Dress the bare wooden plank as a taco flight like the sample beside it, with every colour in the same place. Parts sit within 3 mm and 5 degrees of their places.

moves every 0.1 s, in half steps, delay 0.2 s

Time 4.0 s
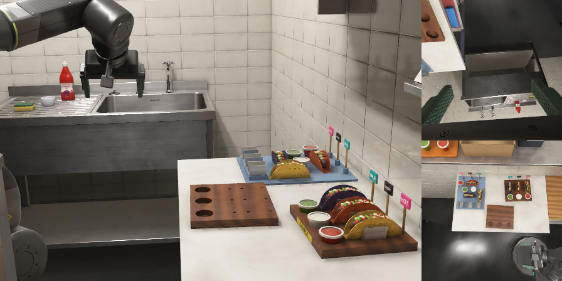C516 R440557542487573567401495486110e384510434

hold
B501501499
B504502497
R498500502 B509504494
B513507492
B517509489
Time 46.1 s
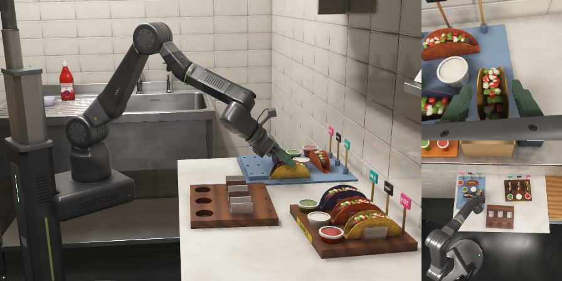C516 R561631627577563505506500400055e452534662

hold
R498500500500500500497
hold
R498498502500500500497
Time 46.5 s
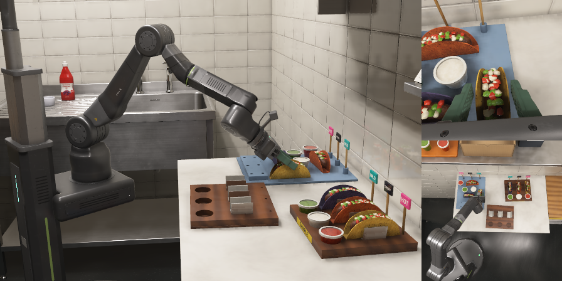C516 R562632627578563505506500400049e453535662

hold
R498498502500500500497
hold
R498498500500500500497
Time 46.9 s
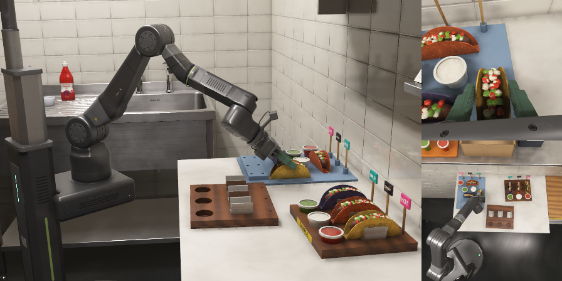C516 R561632627578563505506500400043e453535662

hold
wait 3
R496498500
R496498500500500500497
R498498500500500500508
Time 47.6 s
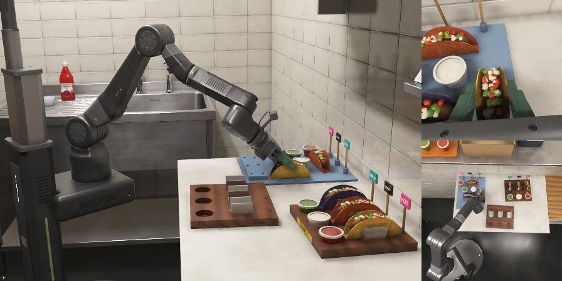C516 R561632627577563505506500400041e453535662

hold
hold
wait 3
R496482496
R493464485
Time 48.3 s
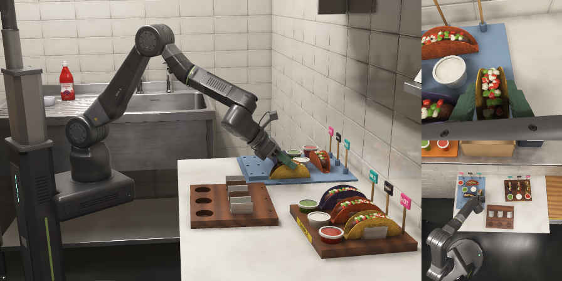C516 R561632627577563505506500400041e453535662

R485446463
R473436441
R460444422
R451458412
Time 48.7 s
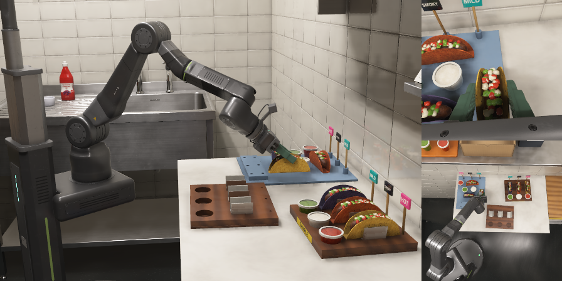C516 R558622619577563505506500400041e448532660

R448474407500502500500
R446482405
R446486405
R444488405
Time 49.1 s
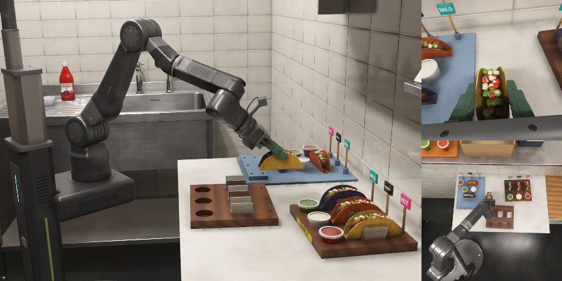C516 R548615598577563504505500400041e442531652

R444488407500502498500
R444488407
R442490407500502500500
R442498407
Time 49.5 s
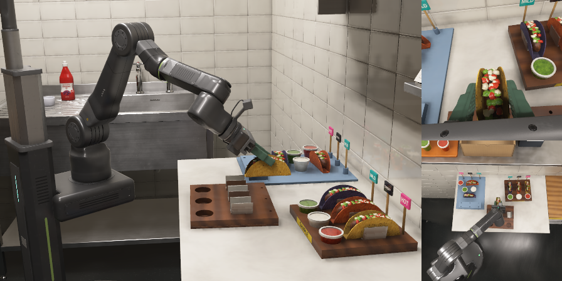C516 R535613577578563504505500400041e437533641

R443510413500502500500
R446524425
R456536448
R469544469
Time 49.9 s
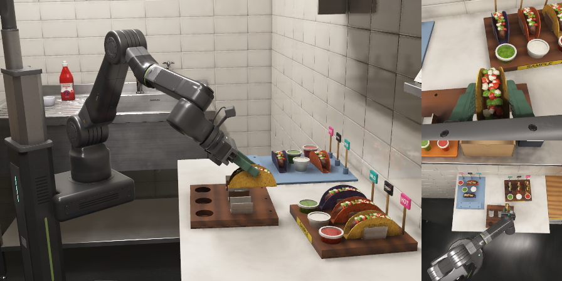C516 R523615558578563503504501400041e433539630

R481538486
R490526499
R494512503
R498502502
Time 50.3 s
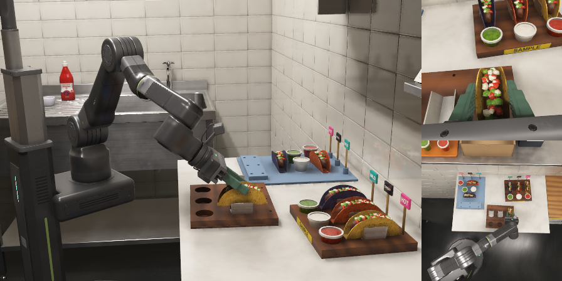C516 R518623553578563503504500400041e432542625

hold
hold
hold
hold
R500498504
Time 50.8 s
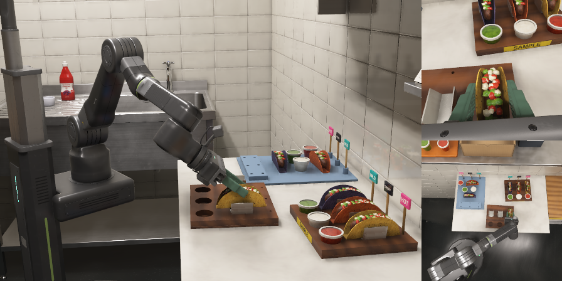C516 R518624553578563503504500400041e432542625

R502498504
R502498504
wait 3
R500506502
R500514502498502502500
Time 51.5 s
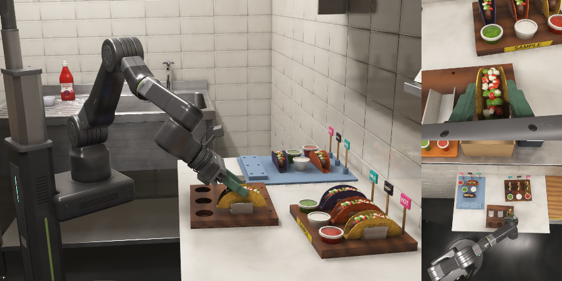C516 R518624554578563503504500400041e433542625

R498516502
R498512504
R500506502
hold
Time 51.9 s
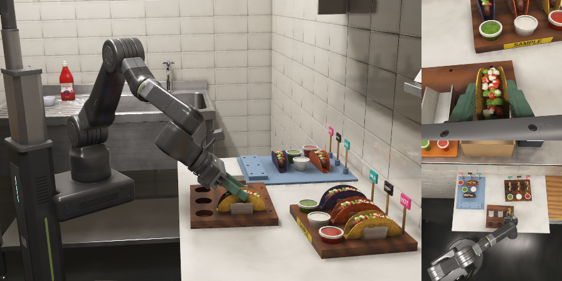C516 R518627554577564502503500400041e433543625

hold
hold
R500498502500500500514
hold
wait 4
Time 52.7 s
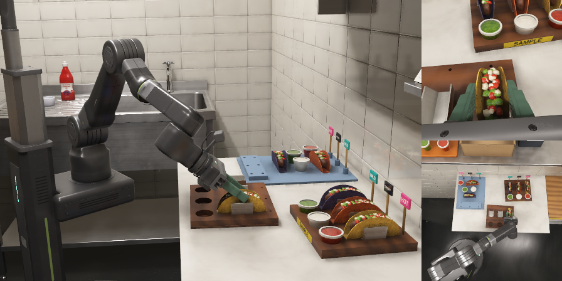C516 R518627553577564502503500400048e433543625

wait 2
R500484500
R504466502
R519450516500508500500
R535446535500518502497
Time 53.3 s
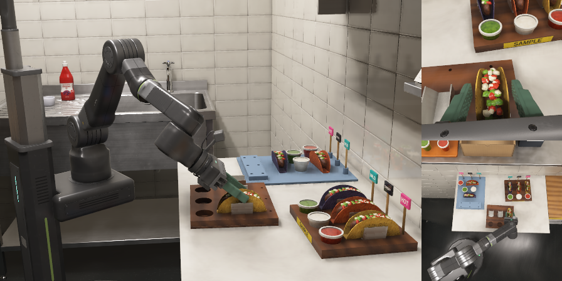C516 R518625553577564502503500400055e433542626

R549458558499526506500
R556478573501530510500
R557496579501534512500
R555504581503534514500
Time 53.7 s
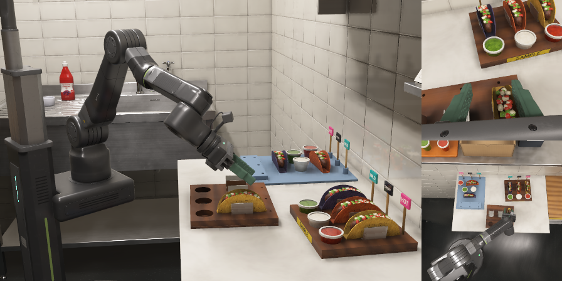C516 R527616562575566491488500401052e436534639

R553508583503534512500
R553506583503536510500
R553506583503536506500
R555506583502534504500
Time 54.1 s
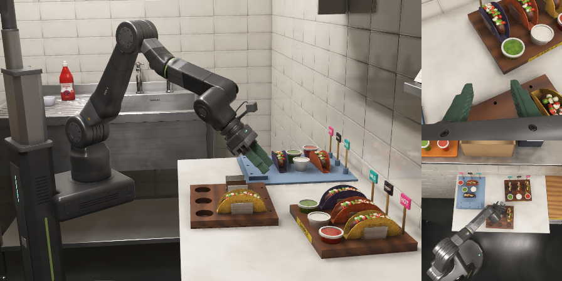C516 R539617580563573474463500407052e444531655

R555506583502534502500
R553506581500536498500
R553504581498536496500
R553504581496536496500
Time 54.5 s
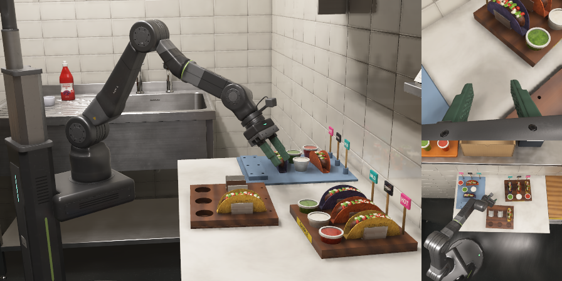C516 R551619598552576461440500420052e452533666

R553504581495536494500
R553502581493534493500
R551502581493534493500
R551502581493534493500
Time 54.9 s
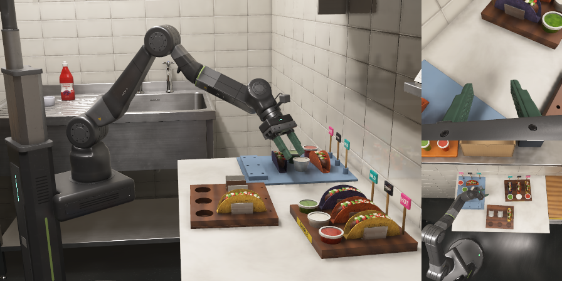C516 R564620616542572445421499439052e463539677

R551502581491534493500
R551504581490534495500
R550506578492532497500
R544506572492530497500
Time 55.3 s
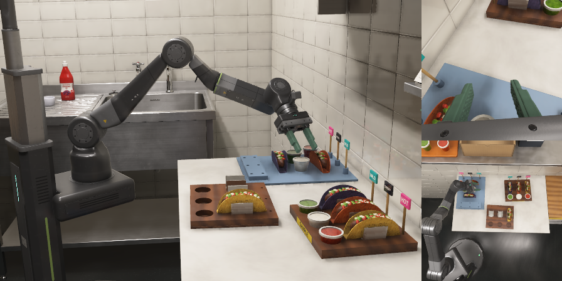C516 R576621634529567431408500461052e476554689

R535508561494526497500
R526510548496520498500
R515510531
R509510517500504500500
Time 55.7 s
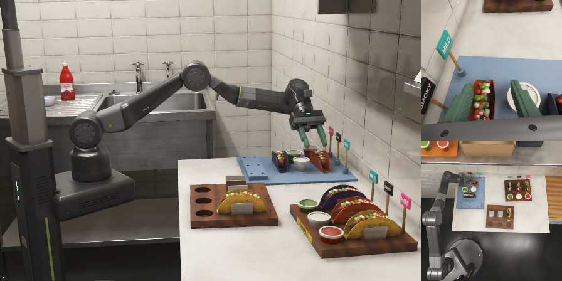C516 R585623649514563424402500482052e487578698

R501502506
hold
hold
hold
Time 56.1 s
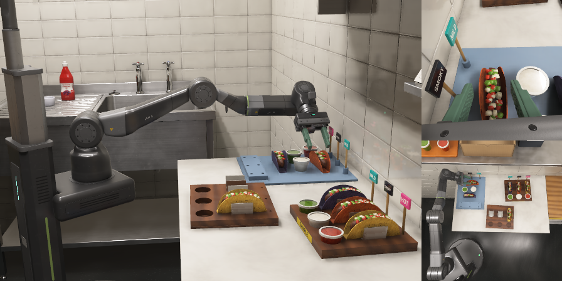C516 R587625653511563423401500485052e490585700

hold
hold
R496498498
R494498497
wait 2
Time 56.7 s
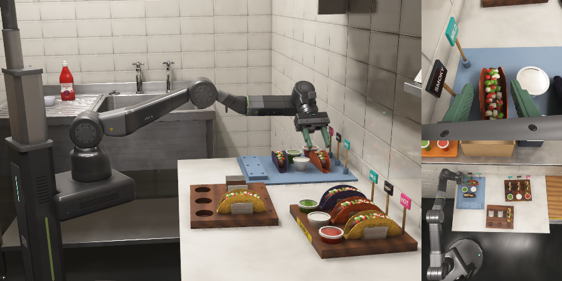C516 R587625652511563423401500485052e489584700

R496498500
hold
R496502498
R499512492
R499518488498500498500
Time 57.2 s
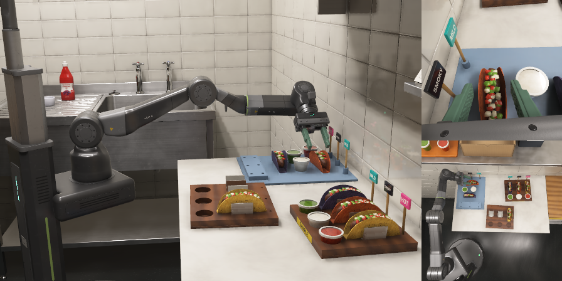C516 R587625652511563423401500485052e489584700

R499522486
R499518486500500500497
R499516490500500500496
R498508496
